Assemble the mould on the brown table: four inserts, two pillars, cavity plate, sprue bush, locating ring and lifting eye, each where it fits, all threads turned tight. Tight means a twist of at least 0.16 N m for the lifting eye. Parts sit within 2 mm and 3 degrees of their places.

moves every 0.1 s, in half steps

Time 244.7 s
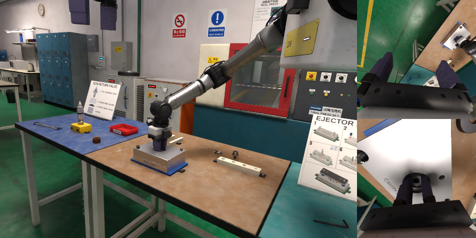C514 R484594478500600500569500572020e547511515 L452482385497600505524496597094e491437310

hold
hold
hold
R506492499
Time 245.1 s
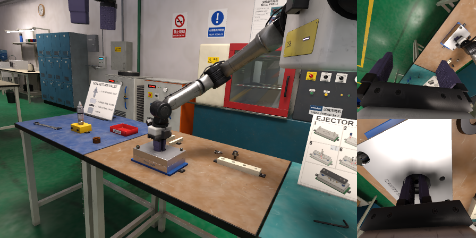C514 R484594479500600500569500572013e547511515 L451482385497600505524496597094e491437310

R506472499
R519454506504504502533
R549448514509510505500e533466548
R586460522517518508500
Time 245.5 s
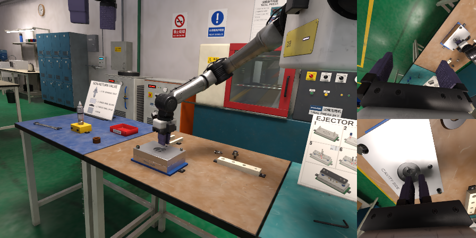C514 R491585480498600505573499569013e550507521 L451482385497600505524496597094e491437310

R612480527521522508500
R624496528521524510500
R627502531523524511500
R627502531523526511500
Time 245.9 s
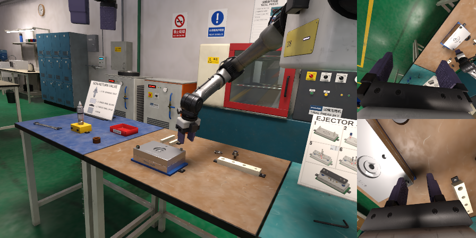C514 R516584487492597521584495555046e566503531 L452482385497600505524496597094e491437310

R625500531523526511500
R625500531523524513500
R625500531523524513500
R627500531523524511500
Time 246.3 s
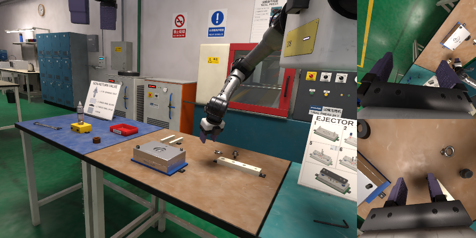C514 R542584493489592538592496538046e581502536 L452482385497600505524496597094e491437310

R627498531523526511500
R627498531523526511500
R627498531523524511500
R610510525521520510500
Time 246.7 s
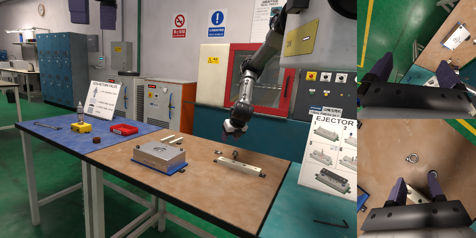C514 R568583499490583554598498521046e594500538 L452482385497600505524496597094e491437310

R579534517515516508500
R543540509508510503500e503522488
R518524504504504500500
R502506502
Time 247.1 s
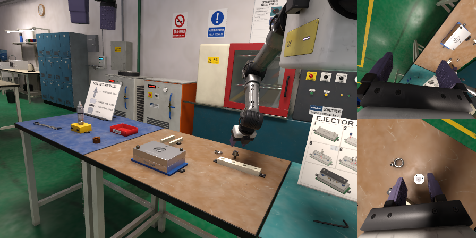C514 R576589501491580560599501515046e597503537 L451482385497600505524496597094e491437310

hold
hold
R499524510498500500488
R499546522
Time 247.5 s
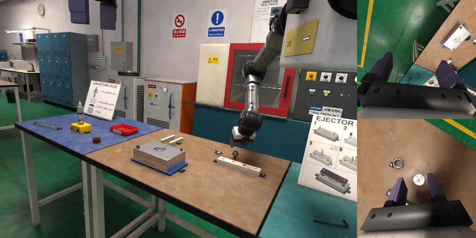C514 R576592502491580559599500515045e597504537 L452482385497600505524496597094e491437310

R499552524
R498542518
R499524512
R499508506
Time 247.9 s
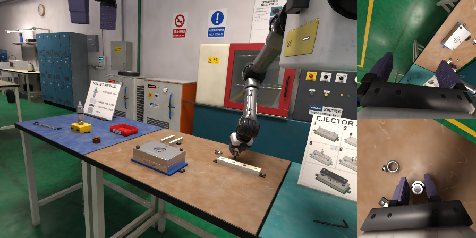C514 R575600506491580559599500515034e597506535 L452482385497600505524496597094e491437310

hold
hold
R500500498500500498466
hold
R500500500
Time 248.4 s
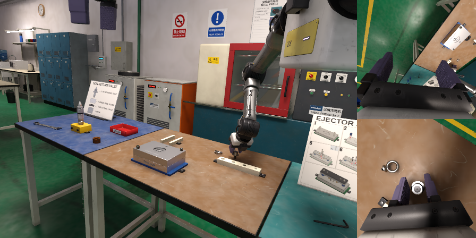C514 R576600506492580559599499515034e596506535 L452482385497600505524496597094e491437310

hold
hold
hold
hold
hold
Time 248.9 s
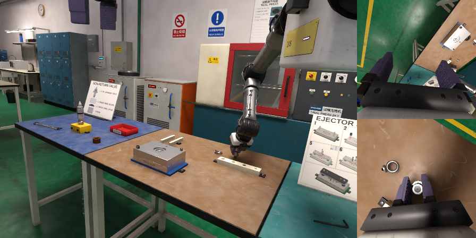C514 R576600506492580559599499515023e596506535 L452482385497600505524496597094e491437310

R500480500
R500460500
R500442502
R498434502
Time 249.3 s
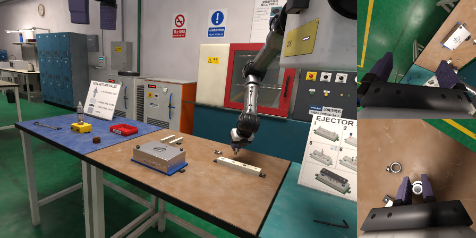C514 R576593506492580559599499515023e598502537 L452482385497600505524496597094e491437310

R494428499500498500500
R484426496
R455436489500494500500
R420452479500488500500
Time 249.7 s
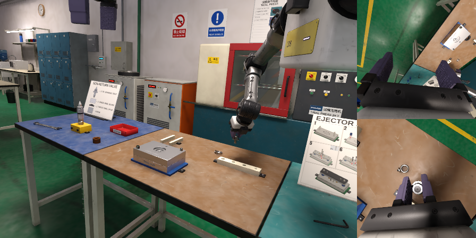C514 R572578505490580559599499517023e598495541 L452482385497600505524496597094e491437310

R393474471500484500500
R379490468500482500500e434532482
R375500467500482502500
R375500469502482502500
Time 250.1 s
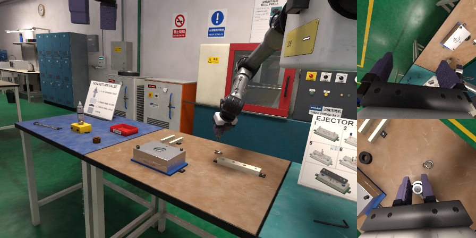C514 R548575499483580557596499529023e586500538 L452482385497600505524496597094e491437310

R377500468500482500500
R375500467500482500500
R375498467500482500500
R375498467500482502500
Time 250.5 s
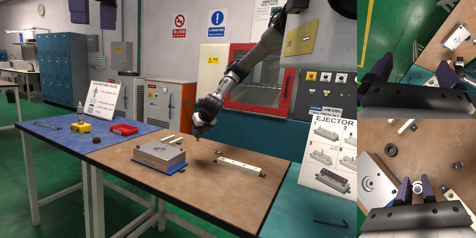C514 R522575492477580555591499541023e572506531 L452482385497600505524496597094e491437310

R375498465500482502500
R375500467500482500500
R375500467500480500500e422504457
R383502468500482500500
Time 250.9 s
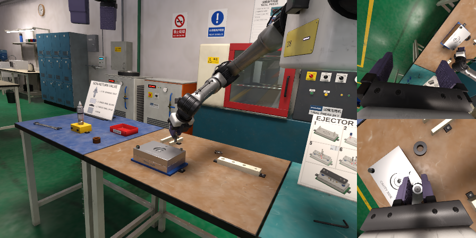C514 R496575485470580551585499552023e556509522 L452482385497600505524496597094e491437310

R408520475500486500500
R440538483498490502500
R473544491
R494538497500498500500
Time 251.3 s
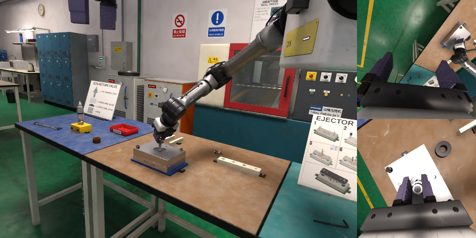C514 R482581481466580548581500558023e548512515 L452482385497600505524496597094e491437310

R502522500
R502510500
hold
hold
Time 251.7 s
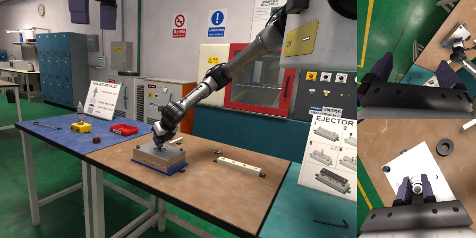C514 R482584481466580549581499559023e548513513 L452482385497600505524496597094e491437310

hold
R502504500
R502508502
R500510500
R500510500
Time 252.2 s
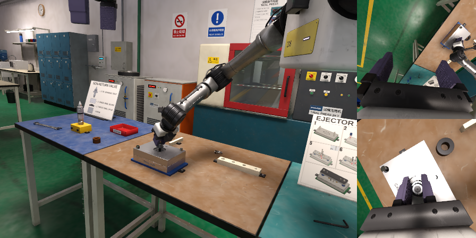C514 R482586481466580549581499558023e548514513 L452482385497600505524496597094e491437310

R500510500
R500512500
R500512500
R500512500
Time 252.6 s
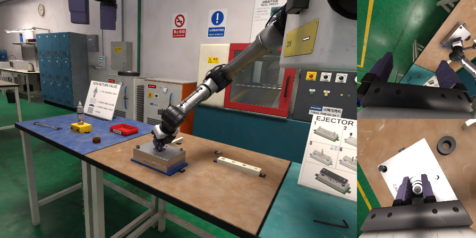C514 R482588481466580549581499558023e548515512 L452482385497600505524496597094e491437310

R500512500
R502512500
R502510500
R500508500
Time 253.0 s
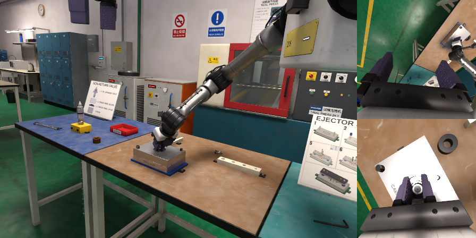C514 R482590481466580549581499558023e548516511 L452482385497600505524496597094e491437310

hold
hold
R500502500500500500513
hold
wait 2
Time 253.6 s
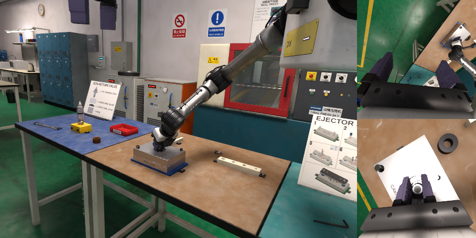C514 R482591481466580549581499558025e548516511 L452482385497600505524496597094e491437310

hold
hold
R502498500
R502482500
R503464508500498502540
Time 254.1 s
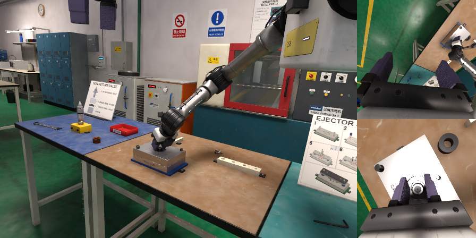C514 R482590481466580549581499558035e548516511 L451482385497600505524496597094e491437310

R508458539500486502540
R515472576502472502540
R522488601502464502540
R526498608502460504534
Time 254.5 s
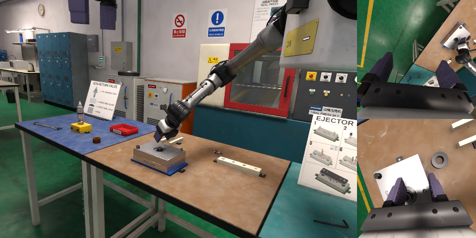C514 R485584494457579543571500571053e556508524 L452482385497600505524496597094e491437310

R524508603502460504500
R523520597502462502500
R516542566502474502500
R508558533502488502500e505512495
